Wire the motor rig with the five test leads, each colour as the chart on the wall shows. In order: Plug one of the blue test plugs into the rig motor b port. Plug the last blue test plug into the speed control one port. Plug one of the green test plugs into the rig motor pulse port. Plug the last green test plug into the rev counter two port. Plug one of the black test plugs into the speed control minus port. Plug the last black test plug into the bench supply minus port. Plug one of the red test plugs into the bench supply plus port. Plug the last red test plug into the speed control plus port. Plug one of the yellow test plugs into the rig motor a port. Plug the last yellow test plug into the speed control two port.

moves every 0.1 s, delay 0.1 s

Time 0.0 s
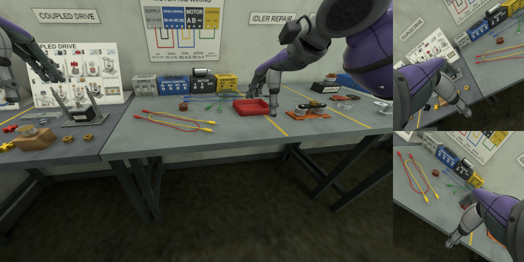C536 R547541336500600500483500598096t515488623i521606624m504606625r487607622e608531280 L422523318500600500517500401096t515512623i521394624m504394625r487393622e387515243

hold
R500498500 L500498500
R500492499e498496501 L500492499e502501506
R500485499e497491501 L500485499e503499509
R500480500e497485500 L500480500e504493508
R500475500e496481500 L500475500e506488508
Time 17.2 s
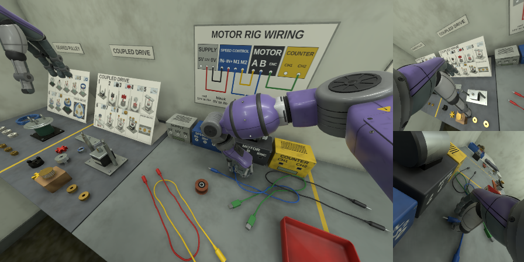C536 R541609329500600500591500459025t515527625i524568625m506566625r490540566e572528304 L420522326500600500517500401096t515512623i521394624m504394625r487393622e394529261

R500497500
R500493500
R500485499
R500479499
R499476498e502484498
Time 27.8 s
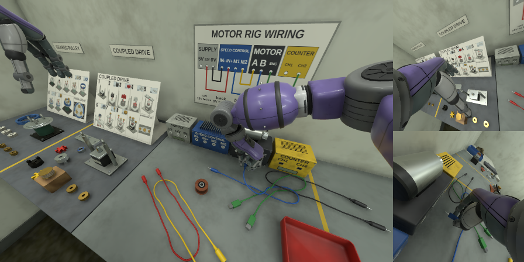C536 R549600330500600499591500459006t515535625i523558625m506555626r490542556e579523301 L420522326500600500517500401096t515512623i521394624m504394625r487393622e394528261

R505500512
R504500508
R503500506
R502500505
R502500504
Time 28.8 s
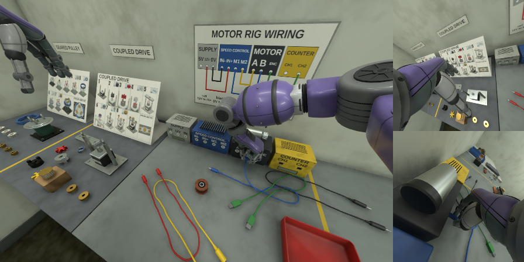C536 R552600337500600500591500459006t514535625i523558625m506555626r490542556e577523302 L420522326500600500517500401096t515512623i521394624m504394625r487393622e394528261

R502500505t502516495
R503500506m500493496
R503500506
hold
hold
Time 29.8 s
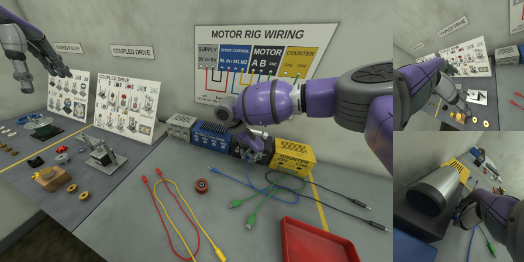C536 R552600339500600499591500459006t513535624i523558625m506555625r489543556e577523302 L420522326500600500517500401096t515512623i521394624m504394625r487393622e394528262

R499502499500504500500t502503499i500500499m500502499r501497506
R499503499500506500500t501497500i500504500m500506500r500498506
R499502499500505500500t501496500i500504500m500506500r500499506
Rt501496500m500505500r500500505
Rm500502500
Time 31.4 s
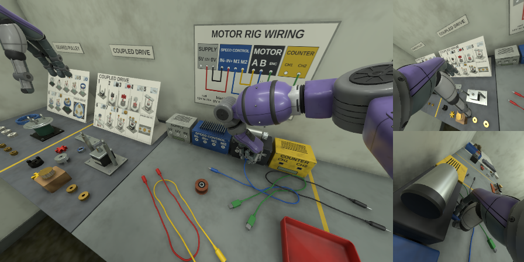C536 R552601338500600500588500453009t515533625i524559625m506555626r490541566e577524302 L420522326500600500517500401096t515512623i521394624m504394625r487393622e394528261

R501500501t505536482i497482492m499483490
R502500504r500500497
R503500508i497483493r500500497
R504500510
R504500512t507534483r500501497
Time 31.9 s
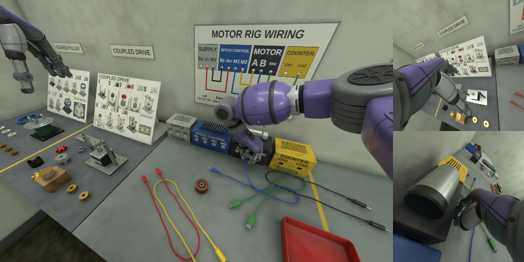C536 R552601339500600499588500453005t512536624i523557625m503555625r490541561e576525303 L420522326500600500517500401096t515512623i521394624m504394625r487393622e394528262

R504500512
R504501511
R503500508i496482492r500501498
R504499506
hold
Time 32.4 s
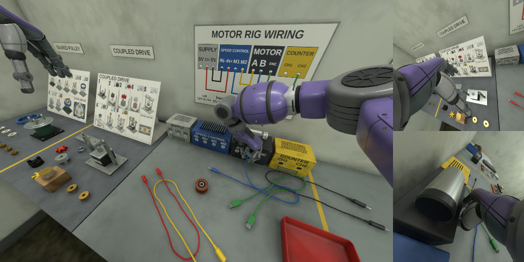C536 R553601341500600499588500453004t509538623i523558625m502556626r490542558e575525303 L420522326500600500517500401096t515512623i521394624m504394625r487393622e394529262

hold
R504498506501500499500
hold
Rt510530486i499483493m503483491r500501499
R503498503t509523491i500486495m504486493
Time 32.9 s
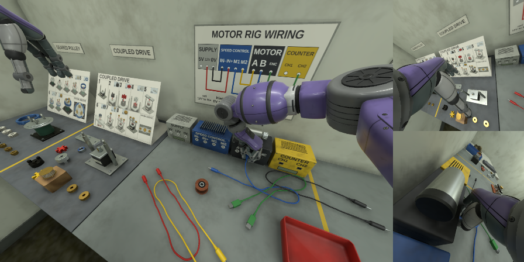C536 R553601341500600499588500453004t508538623i521558625m502556626r490543557e575525303 L420522326501600500517500401096t515512623i521394624m504394625r487393622e395528262

R502498502t508518493i500489496m501488494
R500498499t508515495i500492497m496490495
R499498496t507513497i499493498m498491496
Rt506511497i499494498m500493496
Rt503510497m500495497
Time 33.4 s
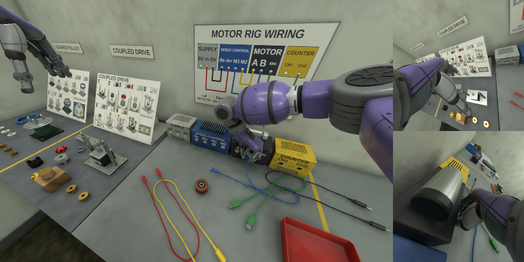C536 R553601340500600500588500453005t512537624i524558626m506556626r490543556e576525302 L420522326500600500517500401096t515512623i521394624m504394625r487393622e394528261

Rt501506498i499496498m500497498
Ri499496499r500499501
Rt500506499
Ri499496499m500497499r500499502
Rt500503499i500498499m500498499r500500501
Rt500500499i500500499m500500499r500501499
Rt500499500i500501500m500501500
Rt500499500i500502500m500502500
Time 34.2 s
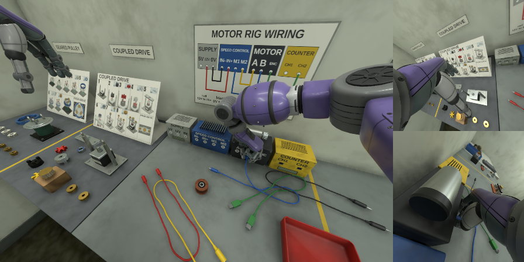C536 R553601340500600500588500453008t512535624i524559625m507557626r490543557e576525302 L420522326500600500517500401096t515512623i521394624m504394625r487393622e394528261

Rt500498500i500502500m500502500
Rt500498500i500503500m500503500
Rt501493500i500506500m500509499r500498504
Rt502494500m500507499r500497506
Rt502496500r500497507
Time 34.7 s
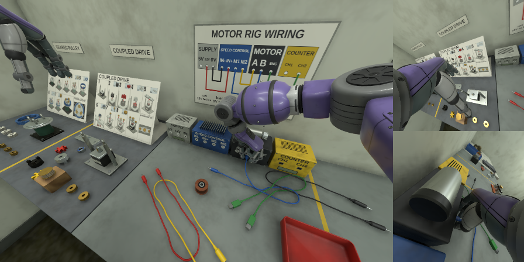C536 R553601340500600500588500453020t513529624i524564625m507564626r490542558e576525302 L420522326500600500517500401096t515512623i521394624m504394625r487393622e394528261

Rt502499500r500499505
R500495494r500500504
R500485485500499500500
R497477477500493500500
R492473471500483500500
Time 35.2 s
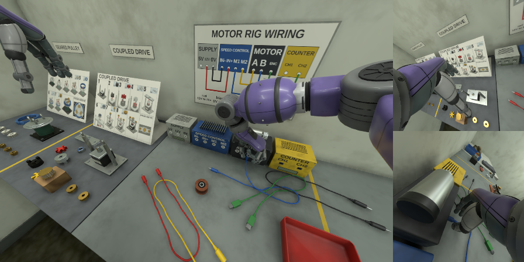C536 R553596335500600500589500455024t515527624i524566625m507567625r490540566e578523301 L420522326500600500517500401096t515512623i521394624m504394625r487393622e394528261

R487476472500475500500e510477490
R484480475499471500500m500499500e504481493
R482486480499470500500e500487496
R482492485499471500500e498491498
R481495489499471500500e496492499
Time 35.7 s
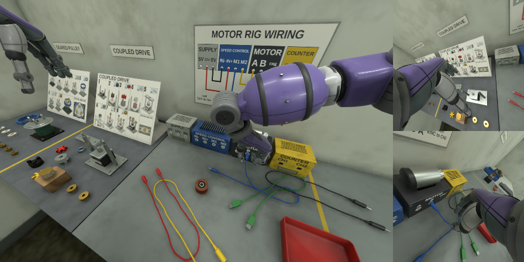C536 R545586323500600501600500502024t515527624i524566625m507566625r490540566e583513297 L420522326500600500517500401096t515512623i521394624m504394625r487393622e394529261

R480497491499471500500
R480499494500472500500
R479501497500471501500
R479503501500471500500
R480506505500471500500
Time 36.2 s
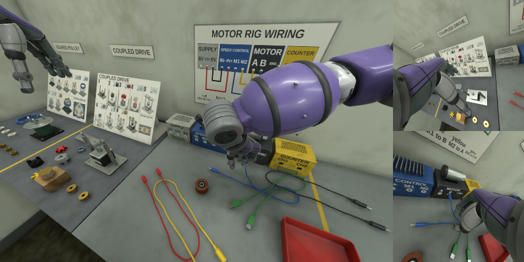C536 R534585319500600500584500554024t515527624i524566625m507566625r490540566e581510297 L420521326500600500517500401096t515512623i521394624m504394625r487393622e394528261

R481508510500472500500e499500501
R482510517500473501500e500500500
R486510520500479501500e500505501
R492509518
R496506513500498501500
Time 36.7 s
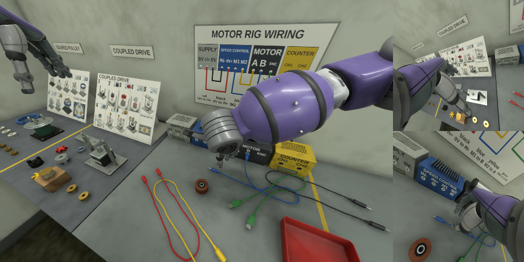C536 R525590327500600500551500586024t515527624i524566625m507566625r490540566e580511298 L420522326500600500517500401096t515512623i521394624m504394625r487393622e394529261

R498503508
R499501504
hold
R500501501
hold
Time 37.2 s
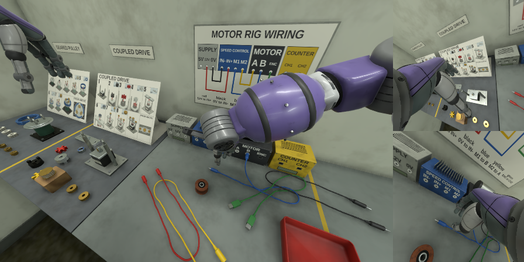C536 R524591330500600500551500586024t515527624i524566625m507566625r490540566e579513299 L420522326500600500517500401096t515512623i521394624m504394625r487393622e394529261

hold
hold
R498512500500499500500
R497525501
R497532502
R497532502
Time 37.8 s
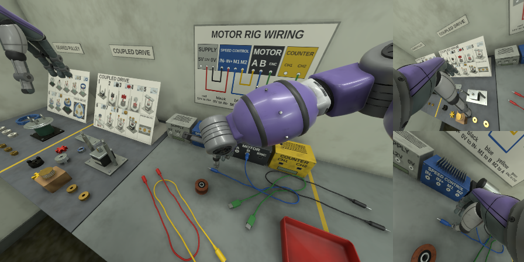C536 R523597330500600500550500586024t515527624i524566625m507566625r490540566e578516300 L420522326500600500517500401096t515512623i521394624m504394625r487393622e394529261

R498526501
R500518500
R500510500
R500505500
hold
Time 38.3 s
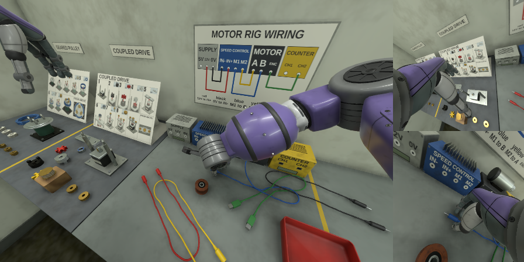C536 R522609331500600500550500586024t515527624i524566625m507566625r490540566e575523303 L420522326500600500517500401096t515512623i521394624m504394625r487393622e394529261

R500502500
Ri499500500
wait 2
Rt501505500i500495500m500495500
hold
Ri500494500m500495500
Rt500506500i500494500m500495500
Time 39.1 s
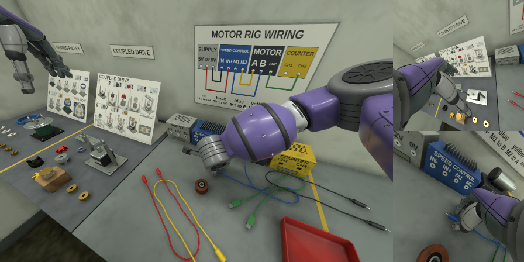C536 R522609331500600500550500586019t515529625i524563626m507562625r490540566e575523303 L420522326500600500517500401096t515512623i521394624m504394625r487393622e394529261

Ri500494500m500495500
R501503500500500499500t500506500i500494500m500495500
Rt501508499i500494500m500495500
Rt501505499m500494500
Rt501507498i500497499m499498499
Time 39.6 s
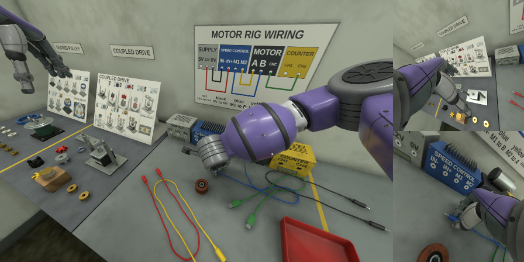C536 R522609331500600500550500587010t514531626i524556626m507556626r490540566e575523303 L420522326500600500517500401096t515512623i521394624m504394625r487393622e394529261

Rt501512497i499496498m499498498r500500499
Rt501516495i498495497m499497497r500500497
Rt501517495
Ri498493498m500495498r500500497
Rr500500497
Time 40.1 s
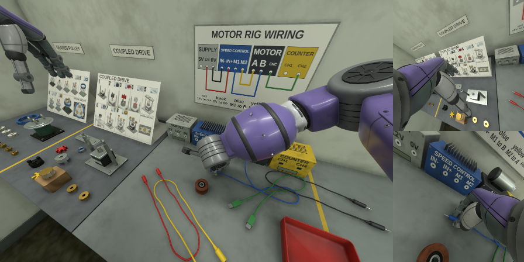C536 R522609331500600500550500587007t514533625i524555626m506555625r490540563e575523303 L420522326500600500517500401096t515512623i521394624m504394625r487393622e394529261

R501501500
R501499500r500500497
R501492500e501493499
R500481500500501500500t503512496i499494497r500501497e501486497
R498473500500508500500t502510498m500496498e496484498
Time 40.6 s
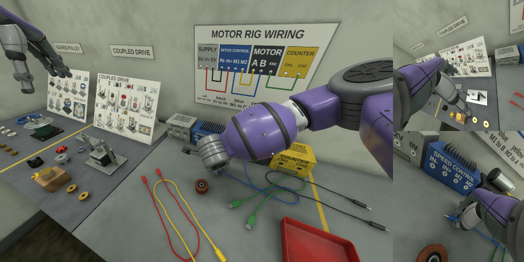C536 R522607331500600500550500586006t514533625i523555626m506555626r490540559e575522303 L420522326500600500517500401096t515512623i521394624m504394625r487393622e394529261

R496467500500518500500e489485500
R495468500500525500500i499494498r500501499e482488502
R494473499500528500500t502513496e479491503
R494480499500528500500t502514496m499494497r500501499e479493503
R494485499499528500500t503514496i498493498r500501499
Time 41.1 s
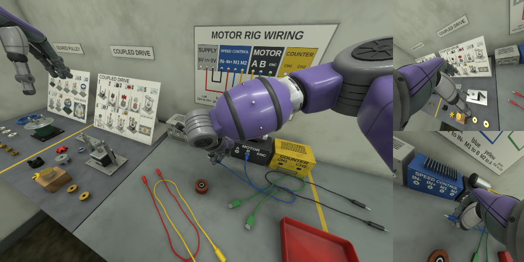C536 R520592331500600500576500565007t514533625i524555626m507555626r490542557e569515303 L420522326500600500517500401096t515512623i521394624m504394625r487393622e394529261

R493488500499528499500i498492497e475495503
R493491500500529499500t503512496e475491501
R493493500500528500500t503513496e478495501
R494495499500528500500t503514496e479492499
R494496500500528500500e480496500
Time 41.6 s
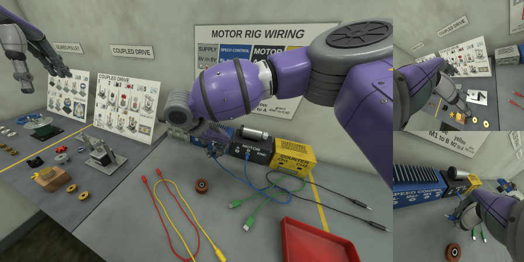C536 R517585330500600500599500516006t514533625i524554626m506555625r490543556e557512304 L420522326500600500517500401096t515512623i521394624m504394625r487393622e394528261

R494497500500528500500t502515496i498493498e485502501
R494499500500528500500e488509503
R495500500500526500500e490509503
R496500499500520500500e494507502
R498499500500510500500
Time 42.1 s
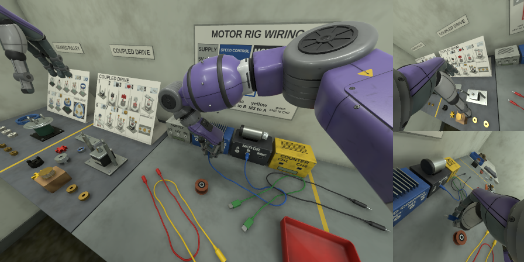C536 R513584330500600500593500464006t514534625i524555626m506555625r490543556e549513304 L420522326500600500517500401096t515512623i521394624m504394625r487393622e394528261

R500500500
hold
hold
hold
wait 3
B501500503
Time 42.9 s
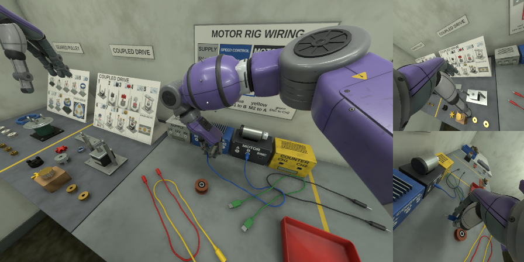C536 R513584330500600500590500456006t514534625i524555626m506555625r490543556e548514305 L420522326500600500517500401096t515512623i521394624m504394625r487393622e394528261

B502499510
B504498515
B503499511
hold
hold
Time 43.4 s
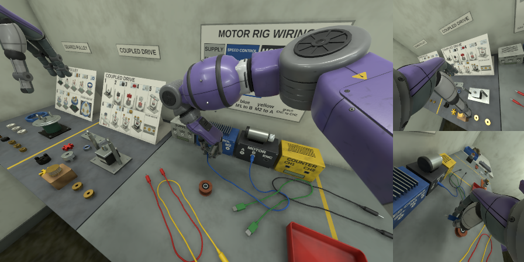C536 R513584330500600500590500456006t514534625i524555626m506555625r490543556e548514304 L420522326500600500517500401096t515512623i521394624m504394625r487393622e394528261

hold
hold
hold
hold
hold
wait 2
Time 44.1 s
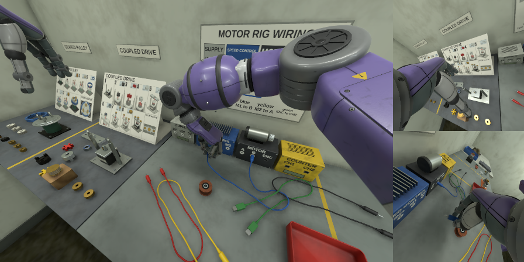C536 R513584330500600500590500456006t514534625i524555626m506555625r490543556e548514305 L420522326500600500517500401096t515512623i521394624m504394625r487393622e394528261

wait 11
R504510508500504500500
R508522516500508500500
R511529521500511500500
R512529523500512500500
R512524523500509500500
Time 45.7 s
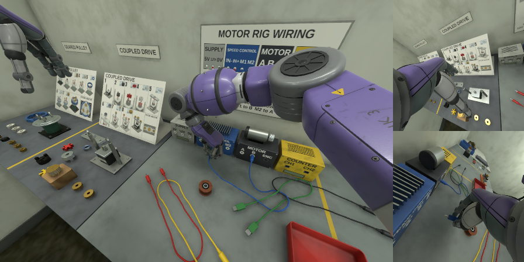C536 R517593337500600500584500445006t514534625i524555626m506555625r490543556e547520306 L420522326500600500517500401096t515512623i521394624m504394625r487393622e394528261

R511516521501504500500
R509508518
R506502515
R505500511
R504500508
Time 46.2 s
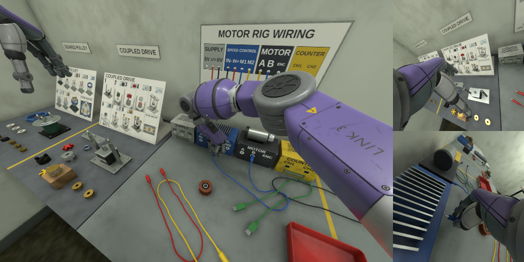C536 R522599347500600500580500440006t514534625i524555626m506555625r490543556e544529307 L420521326500600500517500401096t515512623i521394624m504394625r487393622e394528261

R503500506
R502500505
R502500504
R501500503
hold
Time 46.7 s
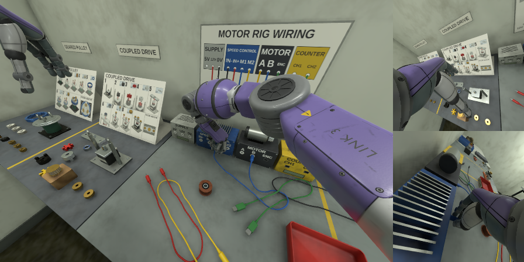C536 R523599350500600500580500440006t514534625i524555626m506555625r490543556e542530307 L420522326500600500517500401096t515512623i521394624m504394625r487393622e394528261

R500500501
hold
Rt502513496m500494498
Ri498493497
R501500503t502514496i498492497
R502500505t502515496m499493497
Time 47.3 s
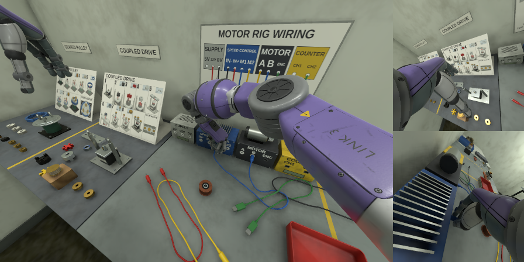C536 R523600350500600500580500440006t514534625i524555626m506555626r490543556e542531307 L420522326500600500517500401096t515512623i521394624m504394625r487393622e394528261

R503500506
R503500506i498491497
hold
R502499503
hold
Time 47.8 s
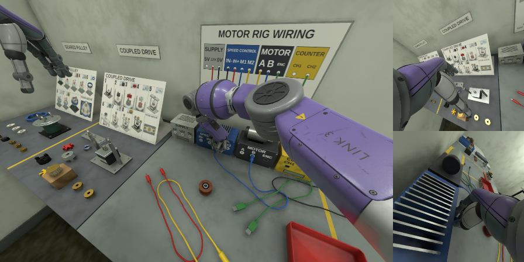C536 R524600352500600500580500440006t513535625i524555626m506556626r490543556e540532307 L420521326500600500517500401096t515512623i521394624m504394625r487393622e394528262

hold
R500500501
R499500499
R499500498
R499499498t503513496m500493497
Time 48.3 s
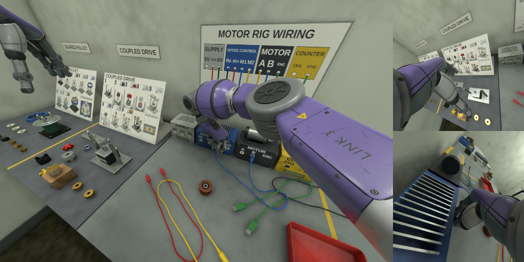C536 R524600351500600500580500440006t513534625i524555626m506556626r490543556e541532307 L420522326500600500517500401096t515512623i521394624m504394625r487393622e394528261

R499499498
Rt502514496m500493497
Rt502516495m500493497
hold
Ri498491497
R500500500
R500500501
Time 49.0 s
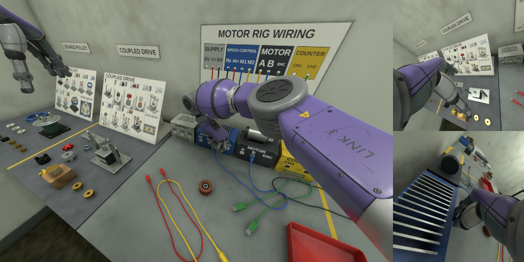C536 R524599351500600500580500440006t514534625i525555626m507555626r490543556e541531307 L420522326500600500517500401096t515512623i521394624m504394625r487393622e394528261

R500500501
Rt502514496i497492497
Rt502512496i498493497m499494497
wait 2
R500500500t502509497i498496498m500497498r500499503
R499500499500499500500t501503499i499502499m500503499r500499505
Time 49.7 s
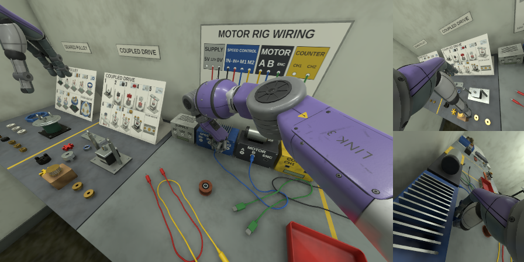C536 R524599351500600500580500440006t514534625i525555626m506555626r490543556e541531307 L420522326500600500517500401096t515512623i521394624m504394625r487393622e394528261

R498502498500494500500t501499499i500506499m500507499r500498509
R497504498500489500500t501498500i500506500m500507500r500498507
R498503499500491500500t500497500i499505500r500499505
Rt500498500i499502500m500501500
hold
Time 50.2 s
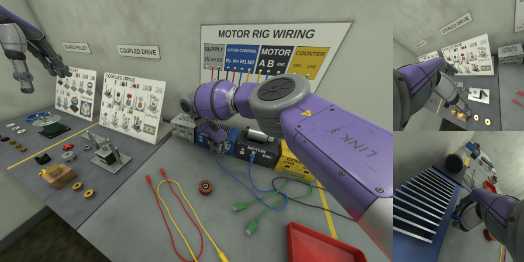C536 R523601351500600500587500450015t515532624i524562626m506562625r490540565e542530307 L420522326500600500517500401096t515512623i521394624m504394625r487393622e394528261

hold
Rt500503500i500497500m500498500
Rt500505500i500495500m500496500
Rt500505500i500495500m500496500
Rt500505500i500499500m500496500
Rt500499500m500496500
